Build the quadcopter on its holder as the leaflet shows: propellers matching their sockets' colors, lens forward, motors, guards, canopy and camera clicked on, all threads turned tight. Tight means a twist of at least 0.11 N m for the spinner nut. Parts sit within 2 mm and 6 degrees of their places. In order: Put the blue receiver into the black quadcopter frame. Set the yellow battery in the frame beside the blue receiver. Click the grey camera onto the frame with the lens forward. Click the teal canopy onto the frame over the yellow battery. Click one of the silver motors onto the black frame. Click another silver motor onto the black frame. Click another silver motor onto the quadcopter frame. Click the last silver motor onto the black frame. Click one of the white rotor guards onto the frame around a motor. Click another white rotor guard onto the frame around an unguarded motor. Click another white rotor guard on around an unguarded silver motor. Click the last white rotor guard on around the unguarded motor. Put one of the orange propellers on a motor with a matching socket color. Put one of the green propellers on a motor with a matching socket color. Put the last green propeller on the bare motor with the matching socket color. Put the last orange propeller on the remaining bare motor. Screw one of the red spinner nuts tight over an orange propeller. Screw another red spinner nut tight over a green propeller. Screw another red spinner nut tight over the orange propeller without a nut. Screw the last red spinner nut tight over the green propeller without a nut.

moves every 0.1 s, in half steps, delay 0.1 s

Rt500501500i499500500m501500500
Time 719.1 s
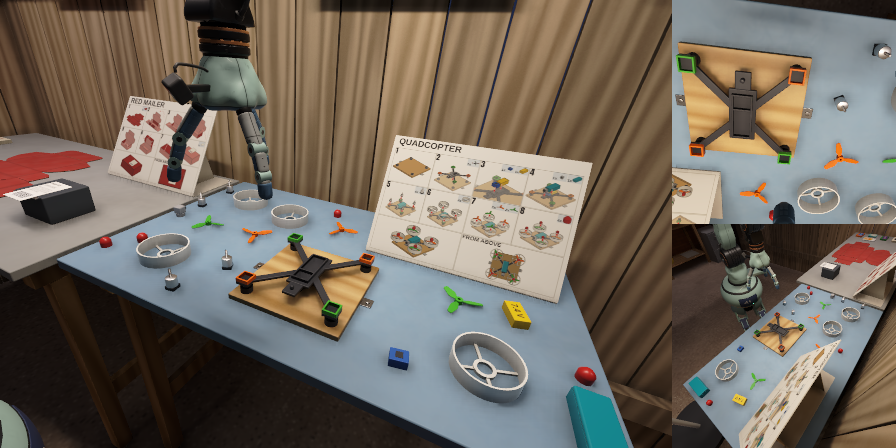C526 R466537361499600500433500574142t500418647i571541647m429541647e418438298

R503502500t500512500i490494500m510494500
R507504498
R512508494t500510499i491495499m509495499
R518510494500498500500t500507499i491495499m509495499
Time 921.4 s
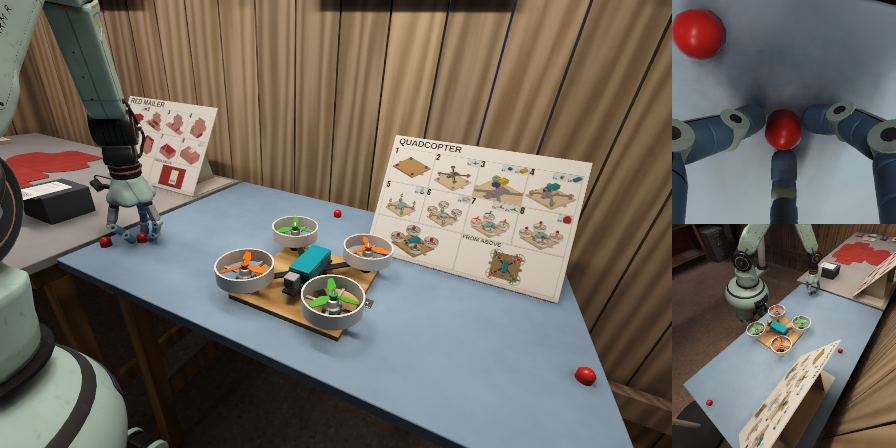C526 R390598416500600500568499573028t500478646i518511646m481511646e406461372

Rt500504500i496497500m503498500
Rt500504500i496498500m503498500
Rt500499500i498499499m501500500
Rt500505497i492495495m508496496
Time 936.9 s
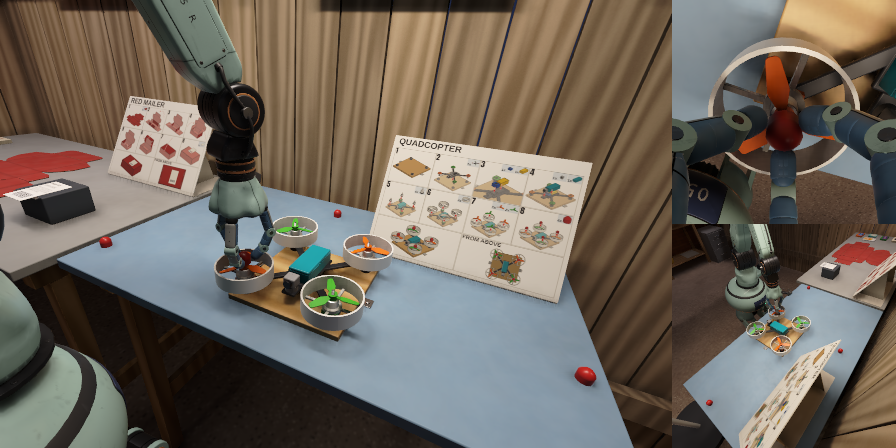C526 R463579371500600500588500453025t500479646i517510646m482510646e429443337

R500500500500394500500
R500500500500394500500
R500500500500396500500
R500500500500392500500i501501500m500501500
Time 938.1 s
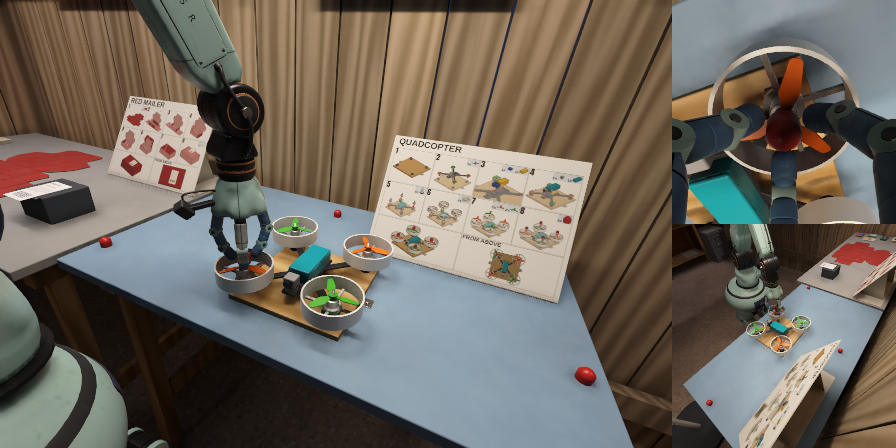C526 R463579371500600500464500593029t500477647i520511647m480511647e429443337

R500500500500396500500
R500500500498394499500
R500500500498392499500
R500500500500394500500
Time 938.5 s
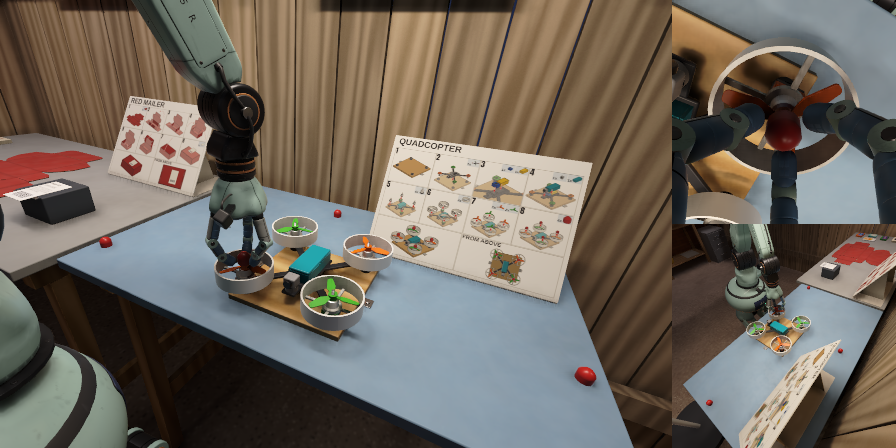C526 R463579371500600500408500538029t500477647i520511647m480511647e429443337

R500500500500396500500
R500500500500398500500
R500500500500422500500
R501500498501448498500
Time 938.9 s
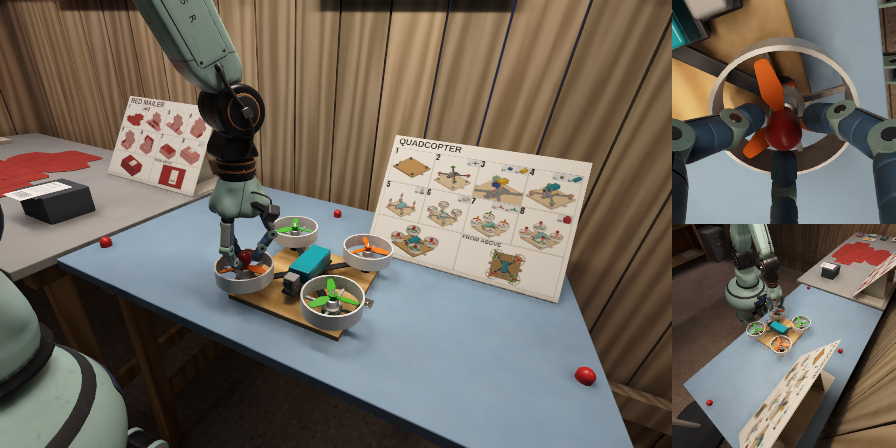C526 R463579371500600500407500464029t500477647i520511647m480511647e429443337

R500500500501472498500
R500500500500488500500
hold
hold
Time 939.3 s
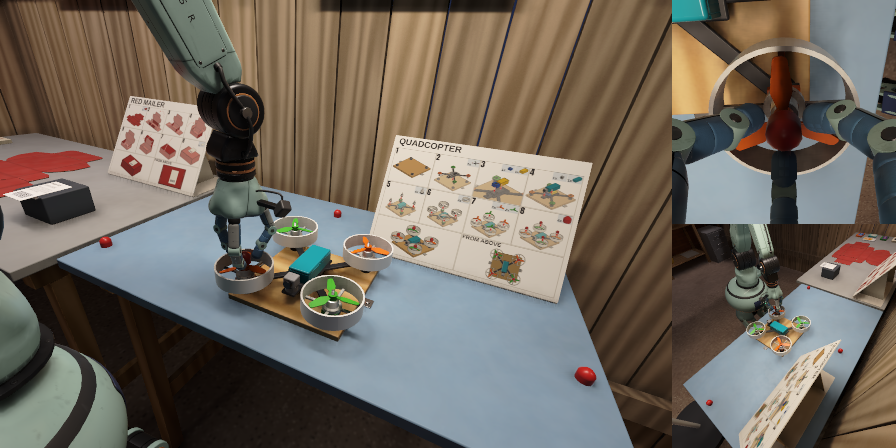C526 R464579371500600500415500447029t500477647i520511647m480511647e429443337

R500500500500500500500
hold
Rt500505500i495498500m504498500
R498500499
Rt500506500i495497500m504497500
R498498499500502500500i495497500m504497500
Rt500502499i498499499m502499499
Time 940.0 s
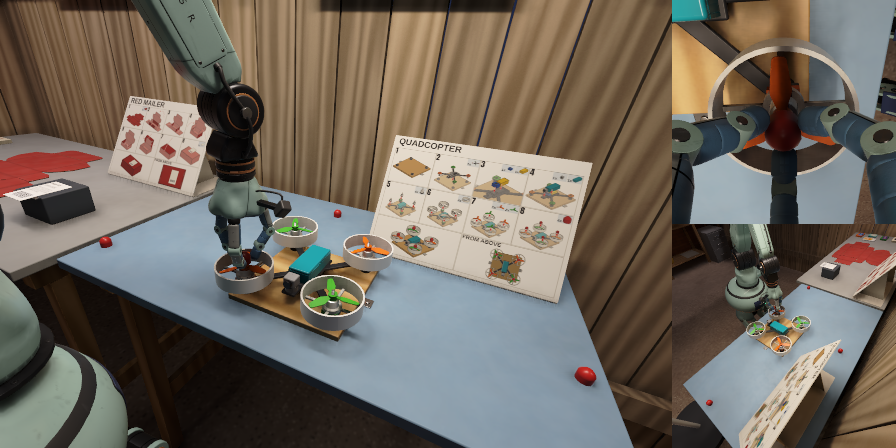C526 R463579371500600500415500447022t500481647i516509647m483510647e429443337

R500500500500502500500t500506497i494496496m506497497
R500500500500504500500t500510495i489494493m510494494
R500500500500514500500t500511495i487493493m512493493
R500500500500528500500
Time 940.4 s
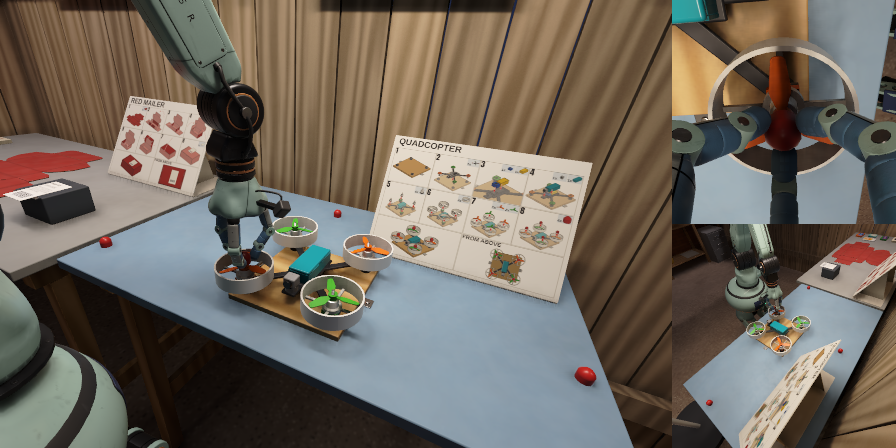C526 R463579371500600500414500449019t500482647i515508646m485509646e429443337

R500500500500560500500
R500500500500592500500m511493494
R500500500502604501500
R501502498502608501500
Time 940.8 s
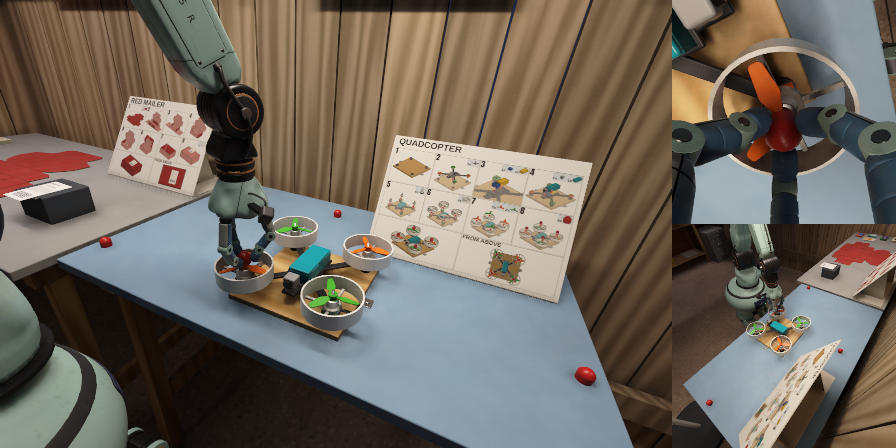C526 R463579371500600500400500490019t500482647i515508646m485509646e429443337

R501502498499608502500
R500500500499608502500
R498500499500608500500
R498500499500608500500
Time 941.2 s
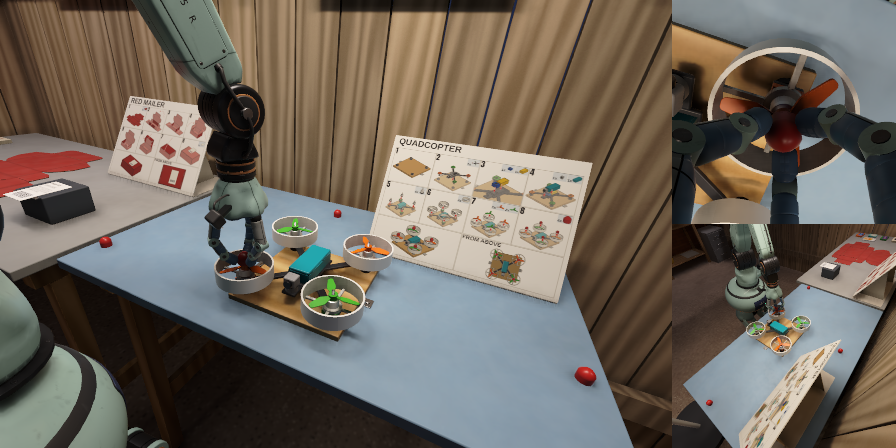C526 R463579371500600500425500567019t500483646i515509646m485509646e429443337

R498500499502610501500
R500500500502608501500
R500500500500608500500
R498500499500608500500
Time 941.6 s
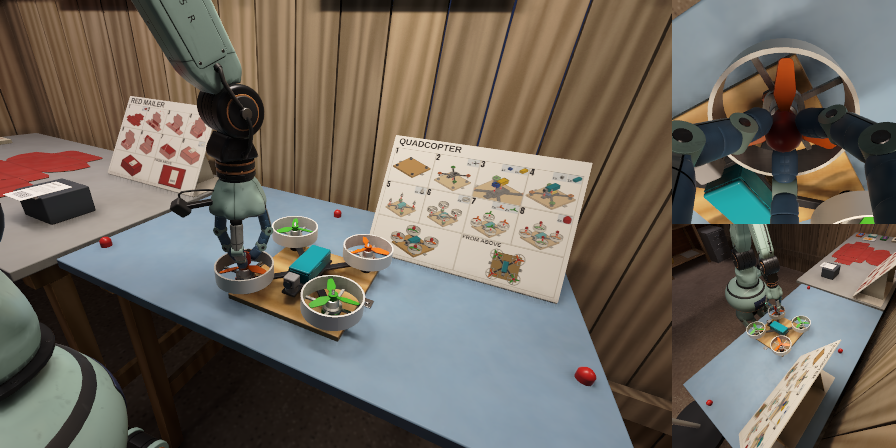C526 R463579371500600500499500600019t500483646i515509646m485509646e429443337

R498500499502608501500
R498500499502608501500
R498500499500608500500
R500500500500608500500
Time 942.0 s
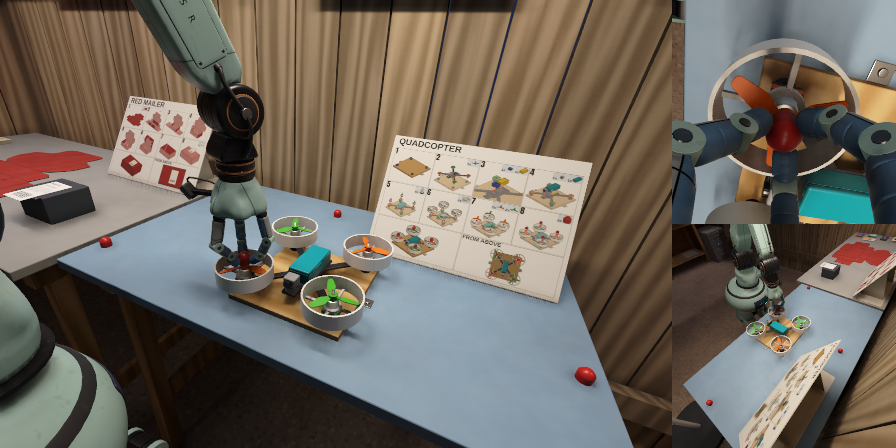C526 R463579371500600500573500569019t500483646i515509646m485510646e429443337

R500500500502606501500m511491494
R498500499502608501500
R498500499500608500500
R500500500500608500500
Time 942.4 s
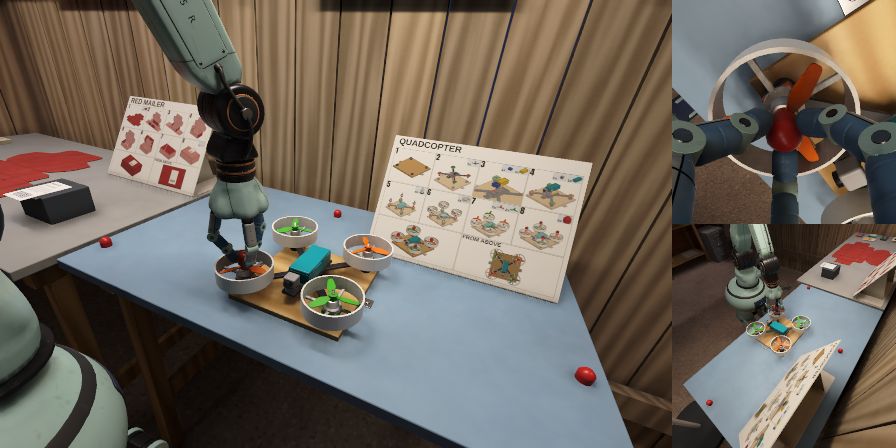C526 R463579371500600500600500494019t500483646i515509646m485509646e429443337

R500500500502608501500
R498500499502608501500
R498500499500610500500
R500502500500608500500
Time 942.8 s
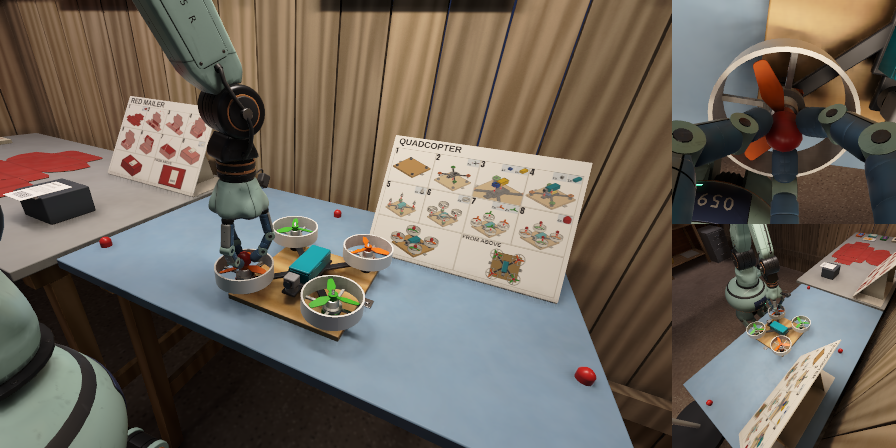C526 R463579371500600500563500422019t500483646i515509646m485509646e429443337

R500502500500608500500
R500500500500608500500
R500500500502608501500
R500500500502602501500
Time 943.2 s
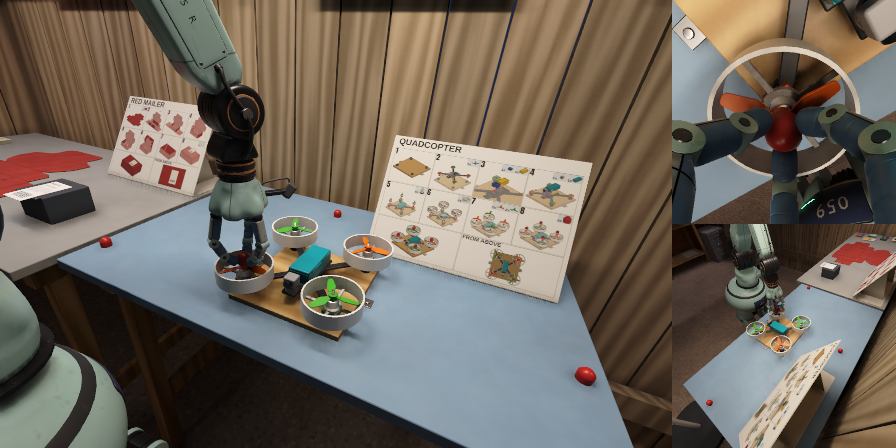C526 R464579371500600500487500401019t500483646i515508646m485509646e429443337

R500500500500564500500
hold
hold
R500500500500500500500
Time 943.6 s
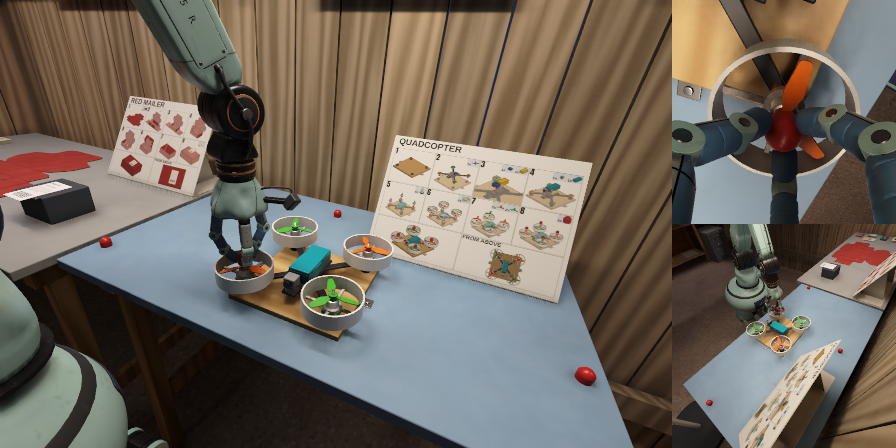C526 R464579371500600500441500419019t500483646i515509646m485509646e429443337

Rt500507497i490495496m508494496
Rt500502499i497498499m503498499
R500500500500496500500t500499500i501501500m499500500
R500500500500492500500t500497500i503502500m497502500
R500500500500482500500t500496500i504502500m496502500
R500500500500448500500
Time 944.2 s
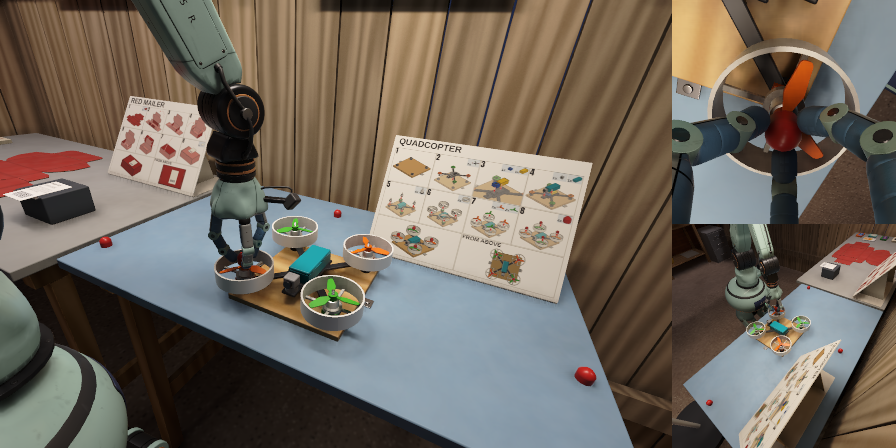C526 R464579371500600500444500417023t500480647i516510647m483510646e429443337

R500500500500414500500i502501500
R500500500498398499500
R500500500498394499500
R500500500500392500500
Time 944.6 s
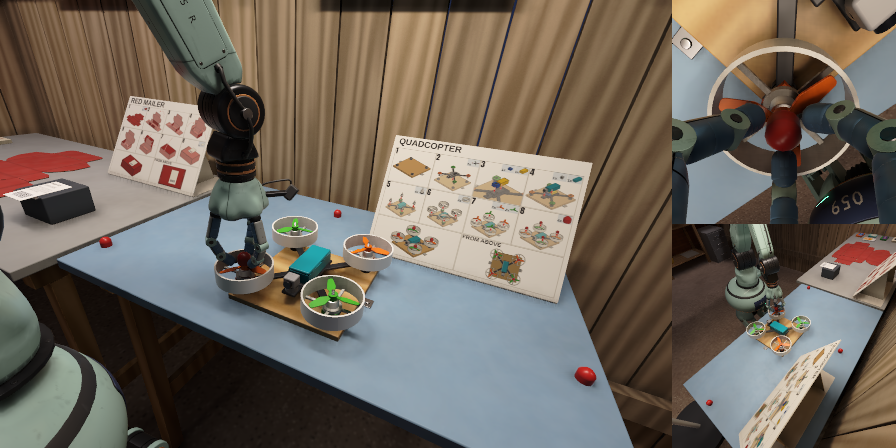C526 R464579371500600500496500400029t500478647i519511647m480511647e429443337

R500500500500394500500
R500500500500394500500
R500500500500394500500
R500500500500394500500
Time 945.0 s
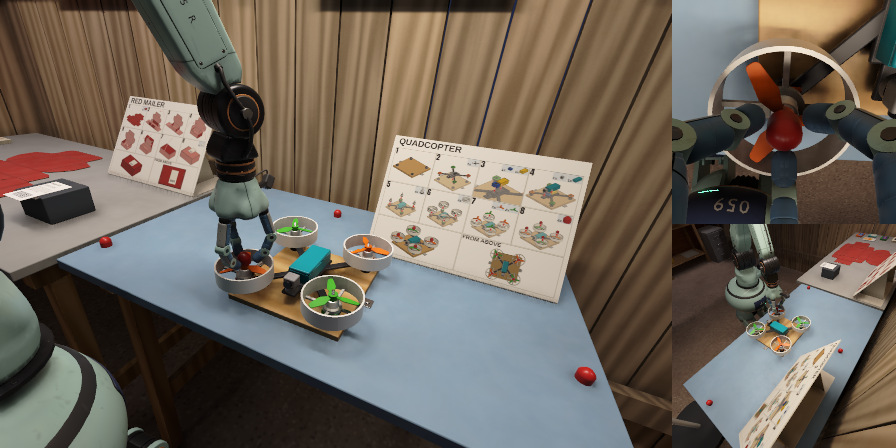C526 R463579371500600500570500429029t500477647i519511647m480511647e429443337

R500500500500394500500
R500500500500394500500
R500500500498396499500
R500500500498394499500
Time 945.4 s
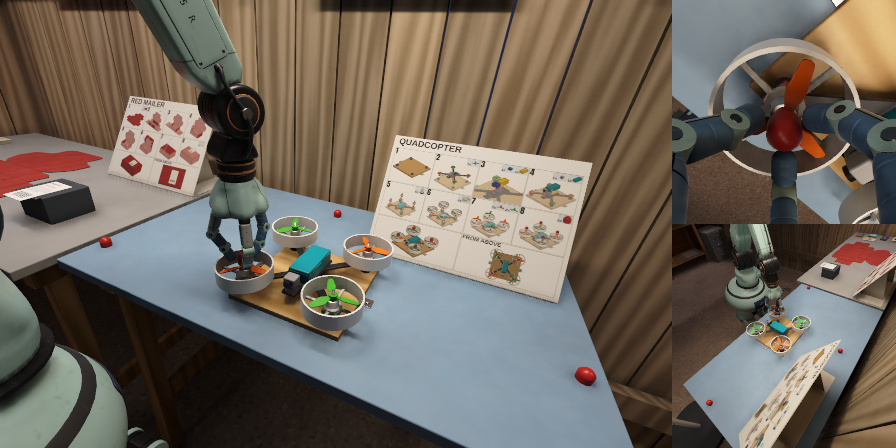C526 R463579371500600500600500501029t500477647i519511647m480511647e429443337

R500500500500394500500
R500500500500394500500
R500500500500394500500
R500500500500394500500
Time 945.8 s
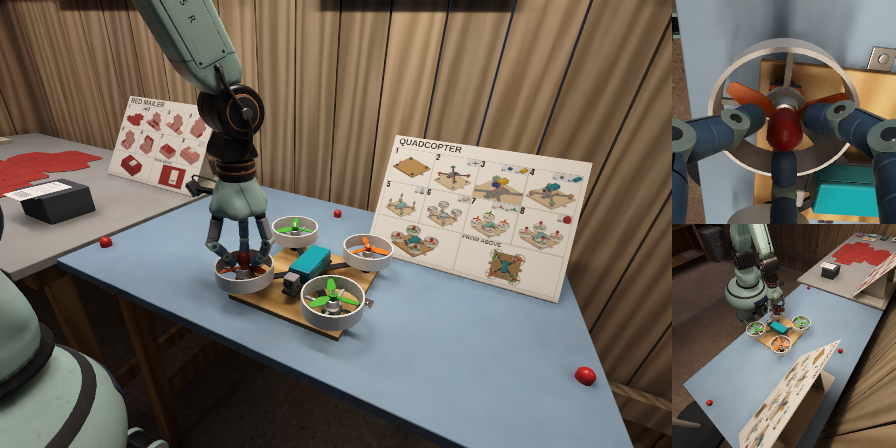C526 R463579371500600500568500573029t500477647i519511647m480511647e429443337

R500500500498392499500
R500500500498392499500
R500500500500394500500
R500500500500394500500
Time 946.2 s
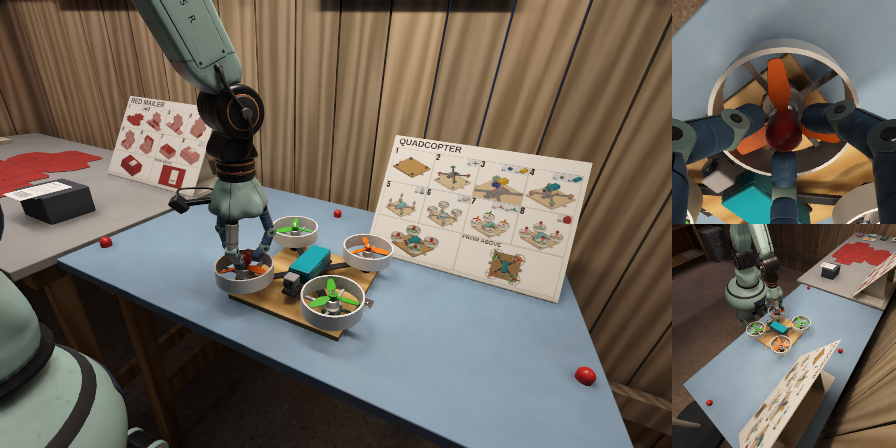C526 R463579371500600500494500600029t500477647i519511647m480511647e429443337

R500500500498394499500
R500500500498392499500
R500500500500392500500
R500500500500394500500
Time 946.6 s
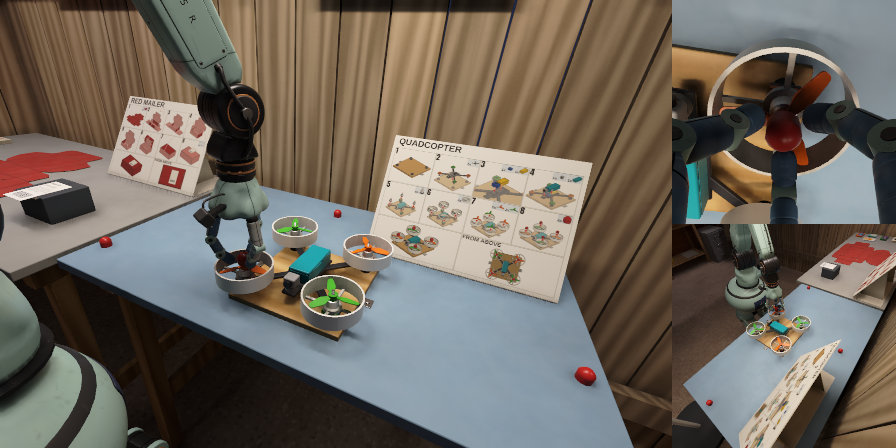C526 R463579371500600500424500565029t500477647i519511647m480511647e429443337

R500500500500394500500
R500500500501396498500
R500500500501398498500
R500500500498422499500
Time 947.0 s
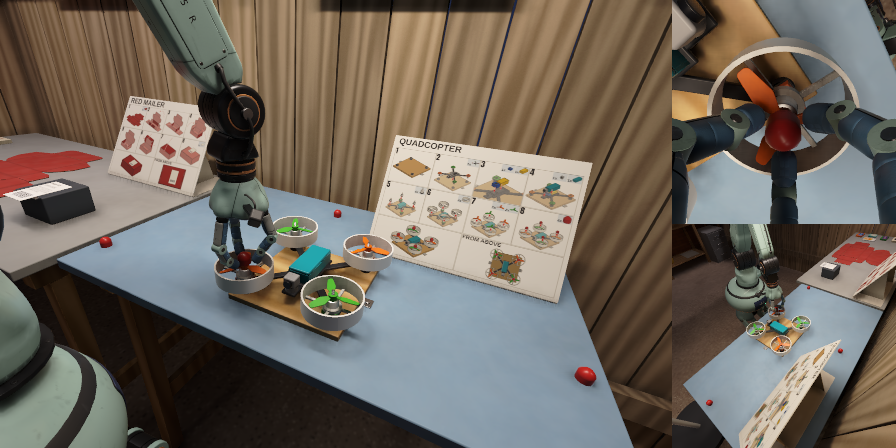C526 R463579371500600500401500490029t500477647i519511647m480511647e429443337

R500500500498450499500
R500500500500472500500
R500500500500486500500
R501500498500494500500
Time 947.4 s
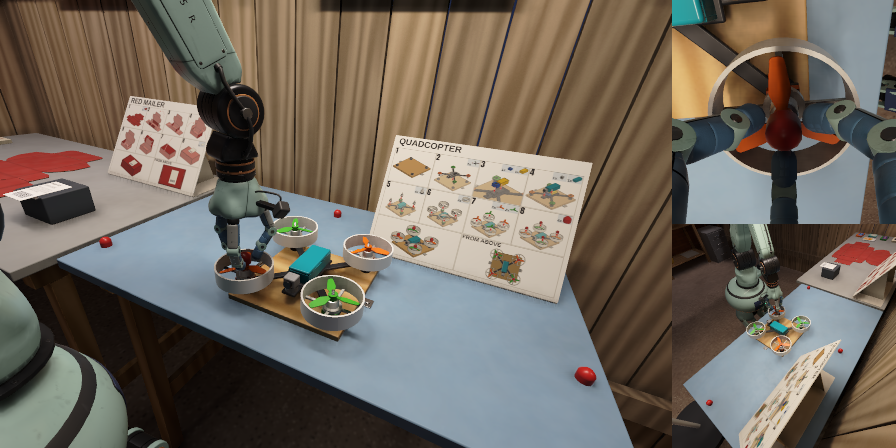C526 R463579371500600500414500449029t500477647i519511647m480511647e429443337

hold
R500500500
hold
Rt500505500i495497500m504497500
hold
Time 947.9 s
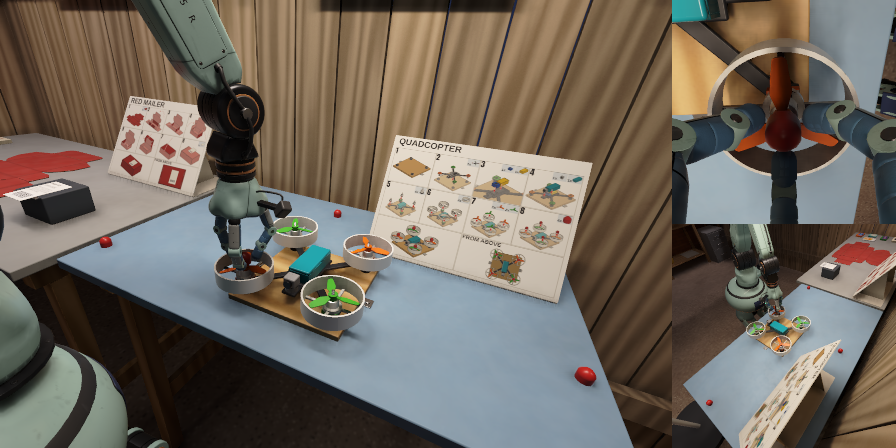C526 R464579371500600500415500447029t500478647i519511647m480511647e429443337

R500498500500502500500t500505500i495497500m504497500
Rt500501500i495497500m505498500
R500500500500502500500t500503498i496498498m504498498
R500500500500502500500t500507496i491495495m508496495
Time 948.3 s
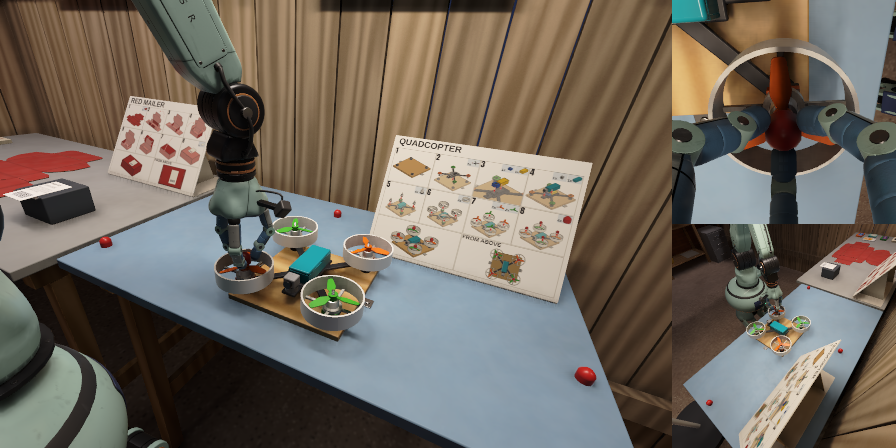C526 R464579371500600500415500448021t500481647i516509648m484509647e429443337

R500500500500504500500t500511495i487493492m512493493
R500500500500514500500
R500500500500528500500
R500500500500560500500
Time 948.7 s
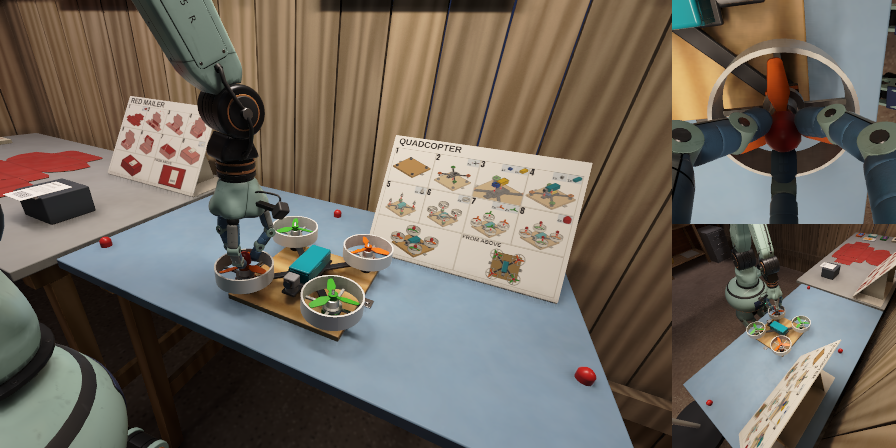C526 R464579371500600500411500455019t500483646i515508647m484509646e429443337

R500500500500592500500
R500500500502606501500
R500500500502606501500
R500500500500608500500
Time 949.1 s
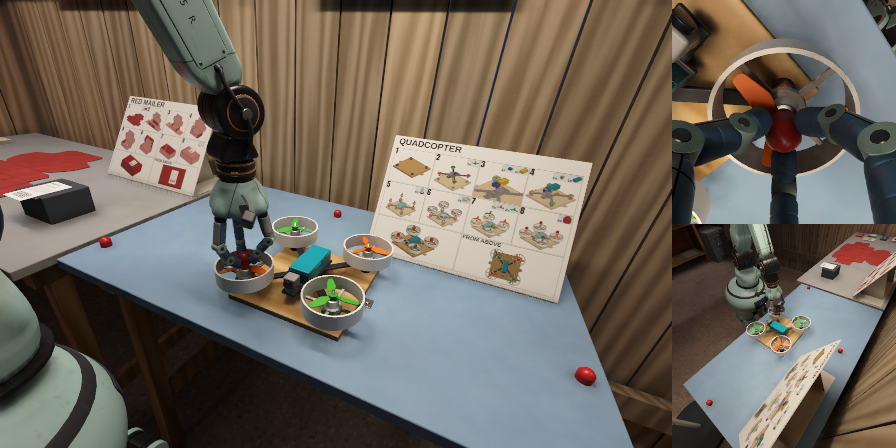C526 R464579371500600500402500521019t500483646i515508646m484509646e429443337

R500500500500610500500
R500500500502608501500
R500500500502610501500
R500500500500610500500
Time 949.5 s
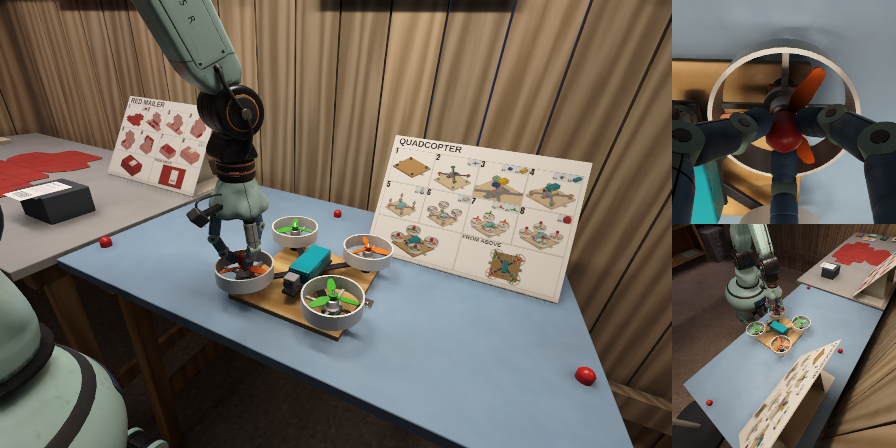C526 R463579371500600500449500586019t500483646i515508646m485509646e429443337

R500500500500610500500
R500500500502608501500
R500500500502608501500
R500500500502608501500
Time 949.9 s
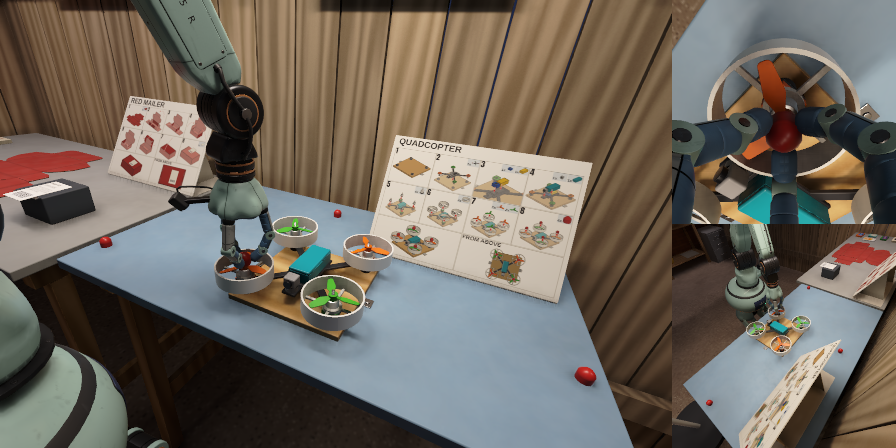C526 R463579371500600500529500596019t500483646i515508646m485509646e429443337

R500500500502610501500m511492494
R500500500500608500500
R498500499500610500500
R498500499502608501500
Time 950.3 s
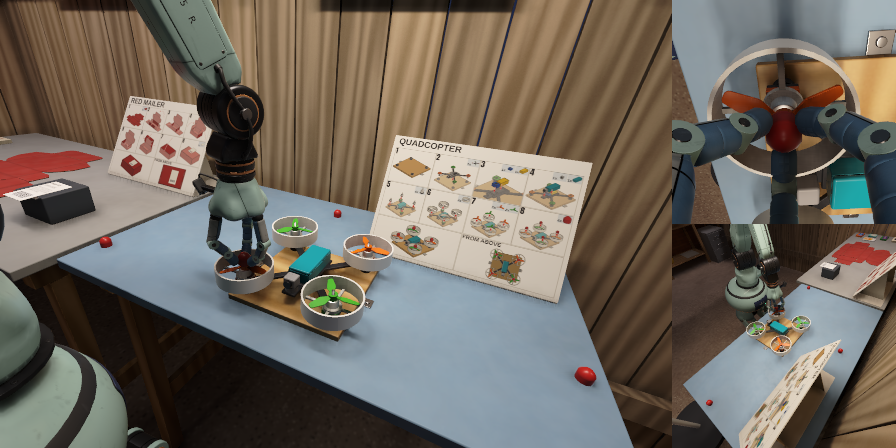C526 R463579371500600500590500544019t500483646i515508646m485509646e429443337

R500500500502608501500
R500500500502608501500
R500500500500608500500
R500500500500610500500
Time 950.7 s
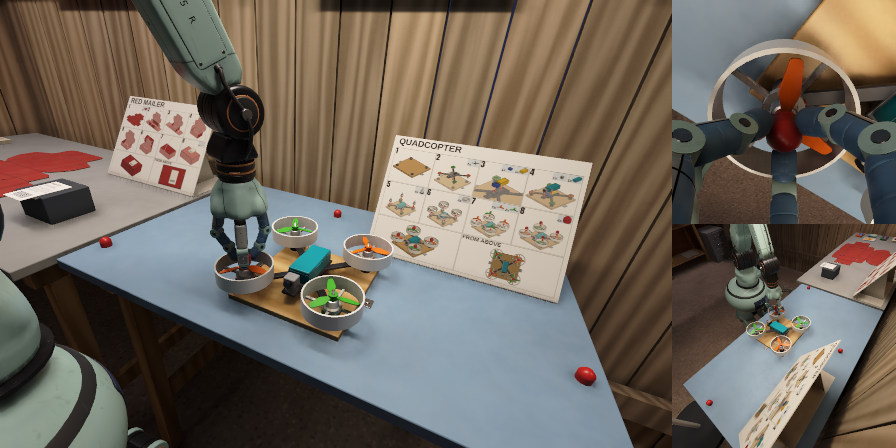C526 R463579371500600500593500464019t500483646i515508647m485509646e429443337

R500500500502608501500
R498500499502608501500
R498500499500608500500
R500500500500610500500
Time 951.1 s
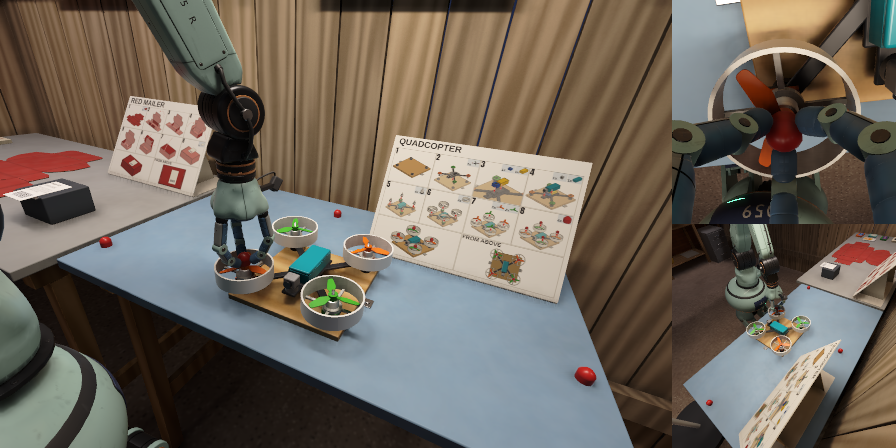C526 R464579371500600500536500407019t500483646i515508647m485509646e429443337

R500500500500608500500i486494493
R500500500500606500500
R500500500502600501500
R498500499502562501500
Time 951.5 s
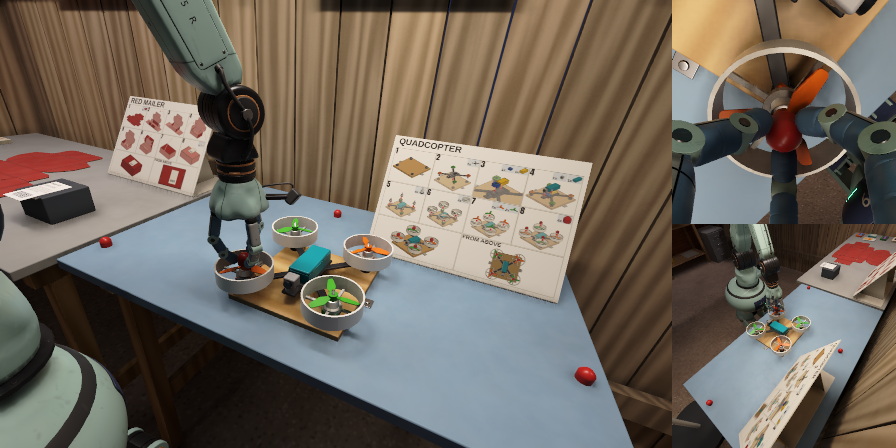C526 R464579371500600500457500410019t500483646i515508647m485509646e429443338

R498500499500522500500
hold
hold
Rt500507497i490495495m508494496
R500500500500498500500t500502499i496498499m503498499
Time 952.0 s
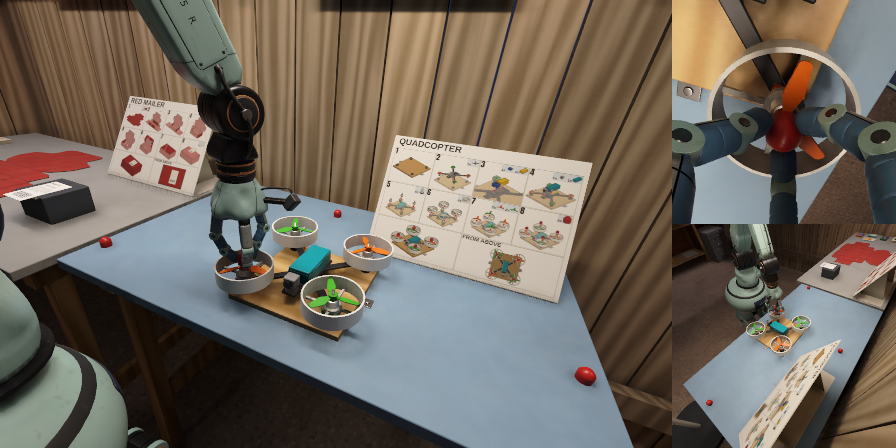C526 R464579371500600500441500419019t500483646i515508646m485508646e429443337

R500500500500492500500t500499500i501501500m499501500
R500500500500482500500t500497500i503502500m497502500
R500500500500450500500t500496500i503502500m497502500
R500500500498416499500
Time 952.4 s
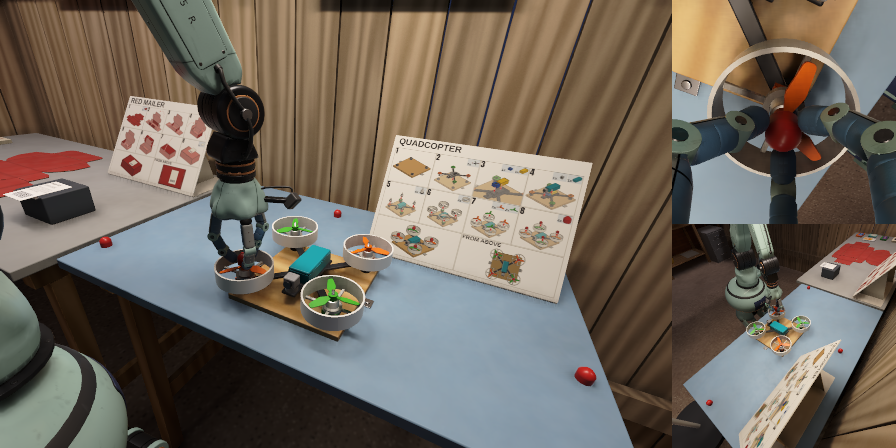C526 R464579371500600500452500412024t500480647i517510647m482510646e429443337

R500500500498402499500i502501500
R500500500500398500500i502501500
R500500500500398500500
R500500500500398500500m499501500
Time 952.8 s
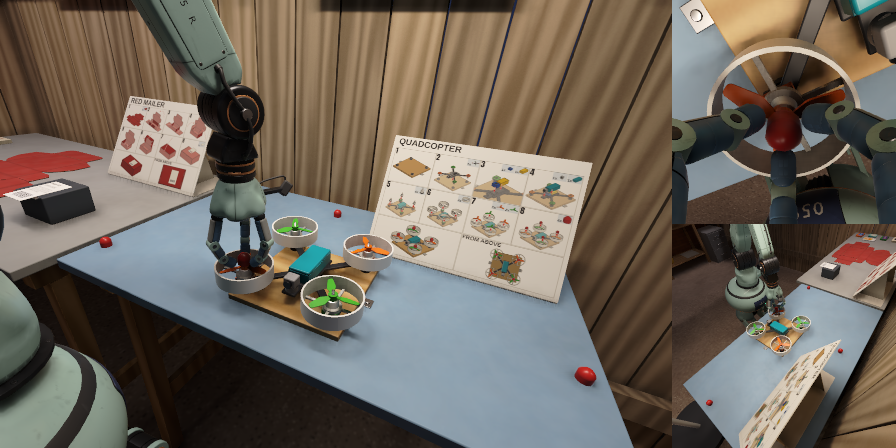C526 R463579371500600500524500403029t500478647i519511647m481511647e429443337

R500500500500398500500
R500500500500398500500
R500500500498398499500t500499500
R500500500498398499500
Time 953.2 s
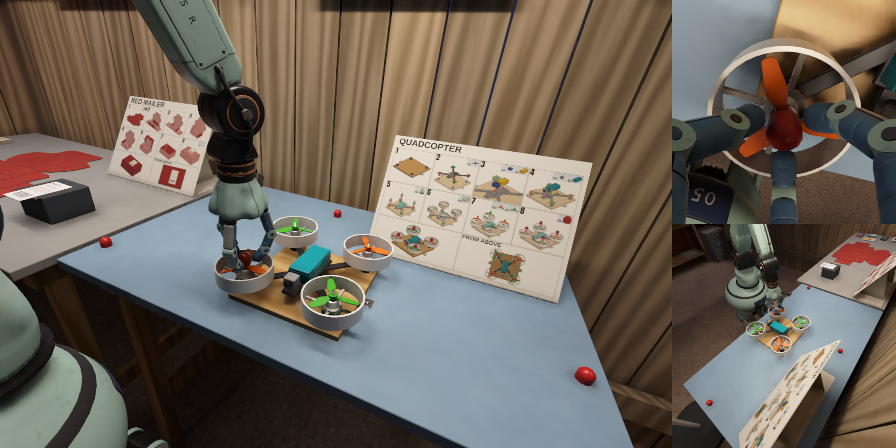C526 R463579371500600500585500448030t500478647i520511647m480512647e429443337

R500500500500398500500
R500500500500396500500
R500500500500398500500
R500500500500398500500
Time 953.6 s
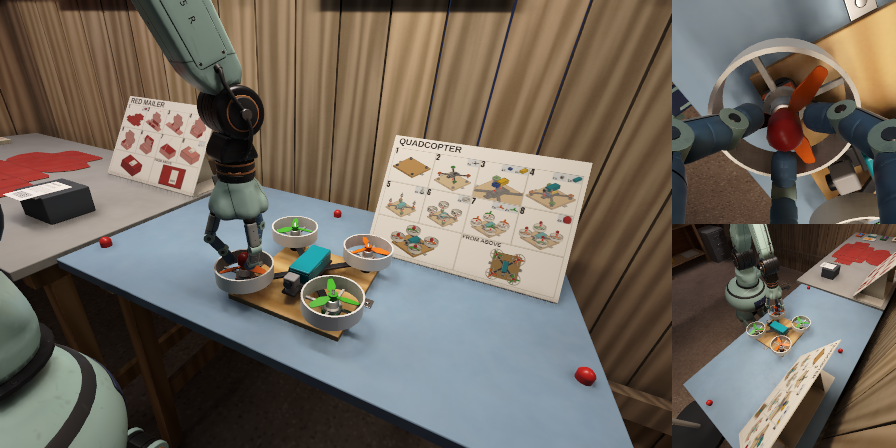C526 R463579371500600500597500523030t500477647i520511647m480512647e429443337

R500500500500398500500
R500500500498398499500
R500500500498396499500
R500500500500398500500
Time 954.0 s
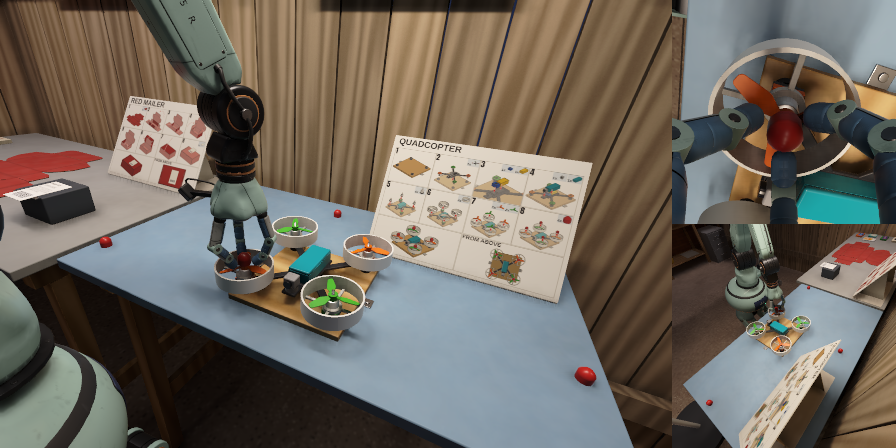C526 R463579371500600500553500585030t500477647i520511647m480512647e429443337

R500500500500400500500
R500500500498398499500
R500500500498396499500
R500500500500396500500
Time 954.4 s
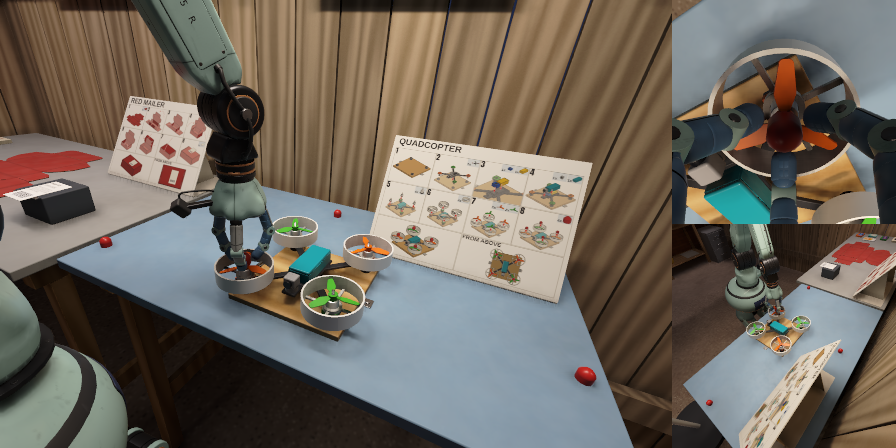C526 R463579371500600500479500598030t500477647i520511647m480512647e429443337

R500500500500398500500
R500500500498398499500
R500500500498398499500
R500500500500402500500
